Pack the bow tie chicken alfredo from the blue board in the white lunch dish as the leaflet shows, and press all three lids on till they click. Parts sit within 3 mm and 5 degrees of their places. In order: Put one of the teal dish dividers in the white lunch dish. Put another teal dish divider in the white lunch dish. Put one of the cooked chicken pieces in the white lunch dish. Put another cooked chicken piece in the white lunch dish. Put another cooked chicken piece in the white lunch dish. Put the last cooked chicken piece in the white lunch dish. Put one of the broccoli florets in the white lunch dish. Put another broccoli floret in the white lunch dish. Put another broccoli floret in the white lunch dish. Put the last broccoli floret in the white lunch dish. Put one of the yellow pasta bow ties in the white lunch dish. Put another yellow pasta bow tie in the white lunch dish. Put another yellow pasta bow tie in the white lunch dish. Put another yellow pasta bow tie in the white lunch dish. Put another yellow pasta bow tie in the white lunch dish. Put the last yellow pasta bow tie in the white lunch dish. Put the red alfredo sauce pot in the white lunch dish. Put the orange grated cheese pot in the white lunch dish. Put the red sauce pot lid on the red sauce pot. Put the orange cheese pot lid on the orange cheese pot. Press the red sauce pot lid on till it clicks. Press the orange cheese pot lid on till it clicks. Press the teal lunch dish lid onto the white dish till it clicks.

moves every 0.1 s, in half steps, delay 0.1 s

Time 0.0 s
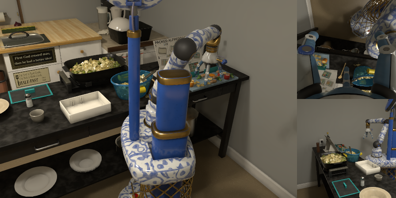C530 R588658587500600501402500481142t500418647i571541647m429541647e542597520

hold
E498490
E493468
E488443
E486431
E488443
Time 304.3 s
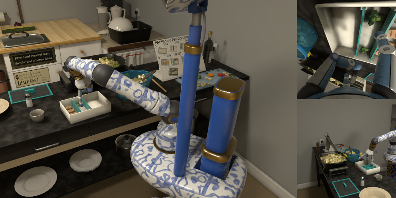C530 R419695591518592536402520498128t500529607i571541647m409552633e457622505

R500554500
R500542500
R500530500
R501514496
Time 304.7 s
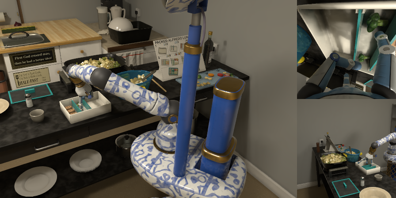C530 R419704591518592536402520498128t500529607i571541647m409552633e455626505

R506504491
hold
hold
hold
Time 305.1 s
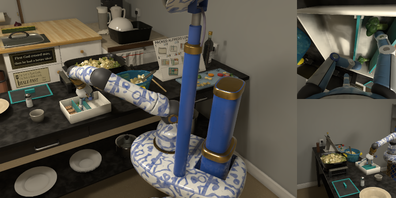C530 R419705590517592536402519498128t500529607i571541647m409552633e455625504

R499492501
R499464501e504490499
R500434503e511478497
R501430501e514474500
R501446501e513480501
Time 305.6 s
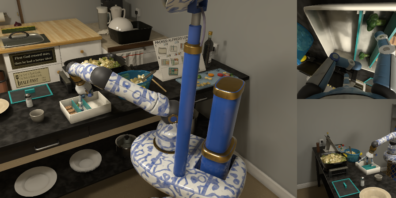C530 R419695590517592536402519498128t500529607i571541647m409552633e457622504

R500470500e507490501
Re503496500
hold
hold
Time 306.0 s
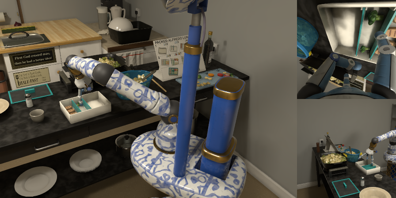C530 R419690590517592536402519498128t500529607i571541647m409552633e458620504

hold
hold
R499522504
R497544506499500501500
R497556503
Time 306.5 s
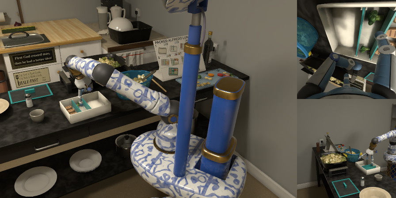C530 R419693590517592536402519498128t500529607i571541647m409552633e457622505

R500554500
R500544500
R500528500e491516494
R501514496
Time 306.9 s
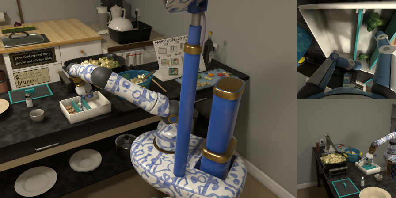C530 R419704591517592535402519498128t500529607i571541647m409552633e455626505

R503504491
hold
hold
hold
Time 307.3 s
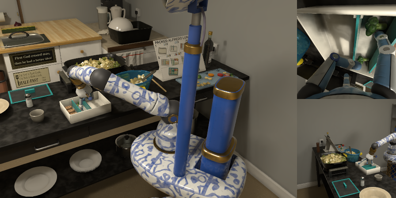C530 R419705590517592535402519498128t500529607i571541647m409552633e455626504

R500494503
R500464503
R500434503
R500430500
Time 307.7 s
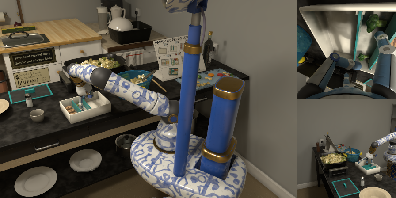C530 R419697590517592536402519498128t500529607i571541647m409552633e456623504

R501446501
R501470501
hold
hold
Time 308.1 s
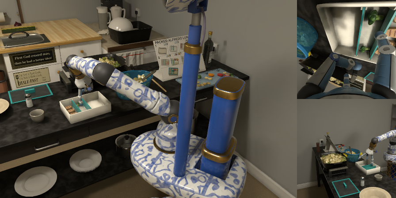C530 R419690590517592535402519498128t500529607i571541647m409552633e458620504

hold
R500500500
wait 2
R499522501
R497544503
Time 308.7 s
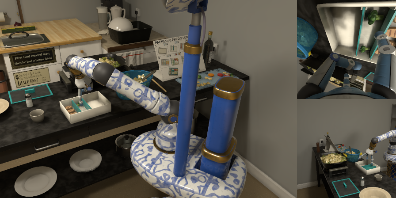C530 R419692590517592535402519498128t500529607i571541647m409552633e458621505

R497554503
R500554500e487528496
R500542500e489524495
R499528499e493514496
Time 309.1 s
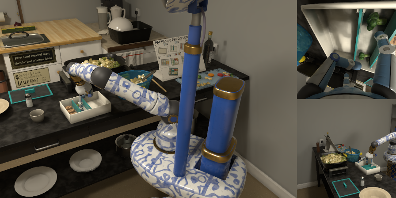C530 R419703591517592535402519498128t500529607i571541647m409552633e455626505

R501514496e500500494
R506504491
R504500493
hold
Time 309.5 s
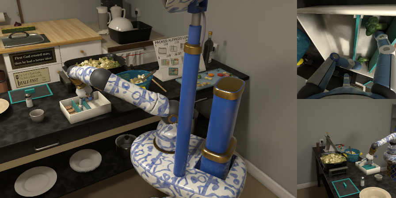C530 R419704589517592535402519498128t500529607i571541647m409552633e455626504

R499500501
R499492504
R500464503
R501434501
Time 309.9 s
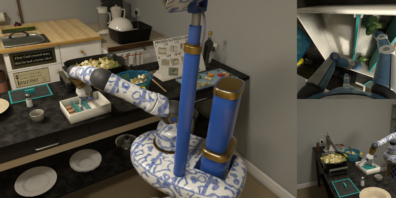C530 R419702590517592535402519498128t500529607i571541647m409552633e456625504

R501430499
R500444500
R499470501
R501490501
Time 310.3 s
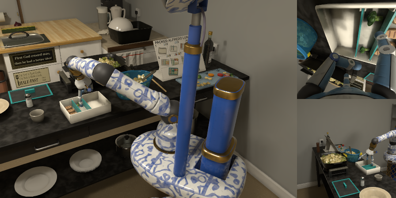C530 R419690590516592535402518498128t500529607i571541647m409552633e458620504

hold
hold
R500500500
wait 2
R500520503
R497542506
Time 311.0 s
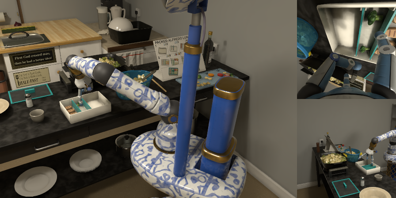C530 R419690590517592535402519498128t500529607i571541647m409552633e458620505

R496556504e484530499
R499556501
R500544500
R501528499
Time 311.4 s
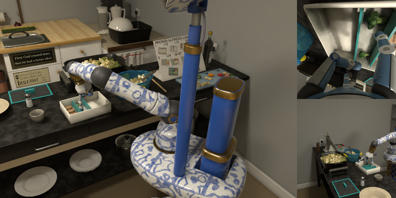C530 R419702591517592535402519498128t500529607i571541647m409552633e455626505

R501514496
R504504493
R503500494
hold
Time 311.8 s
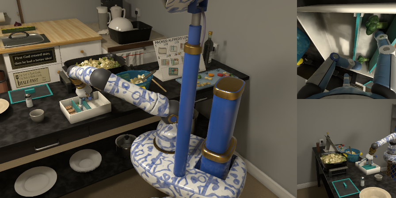C530 R419705590517592535402519498128t500529607i571541647m409552633e455626504

R499498501
R499492504
R500464503
R501434501
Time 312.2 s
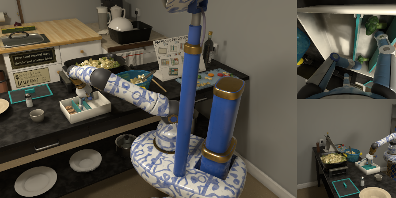C530 R419703590517592535402519498128t500529607i571541647m409552633e456625504

R501430499
R500446500
R499470501
R501490501501500499500
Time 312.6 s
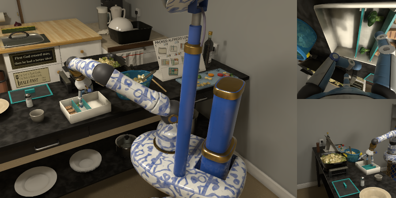C530 R419690590516592535402518498128t500529607i571541647m409552633e458620505

hold
hold
hold
R499522501
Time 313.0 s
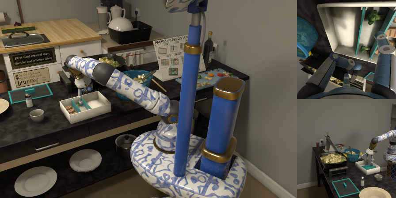C530 R419690590517592536402519498128t500529607i571541647m409552633e458620504

R499542504e487524499
R499556504
R500554500
R500542500
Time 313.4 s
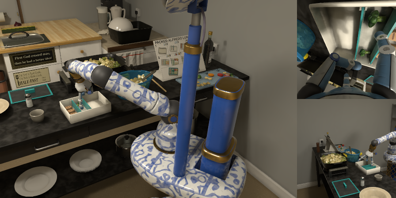C530 R419699591517592536402519498128t500529607i571541647m409552633e456625504

R500528500
R503514494
R506504491
hold
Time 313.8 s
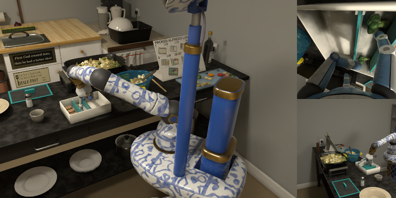C530 R419704590517592536402519498128t500529607i571541647m409552633e455626504

R501498499
R500500500
R499494501
R500464503
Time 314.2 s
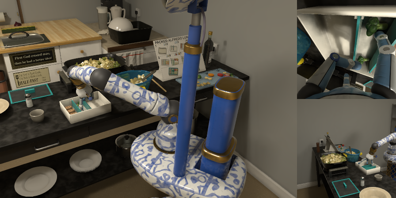C530 R419704589517592536402519498128t500529607i571541647m409552633e455625504

R500434503
R500430500
R500446500
R500470500
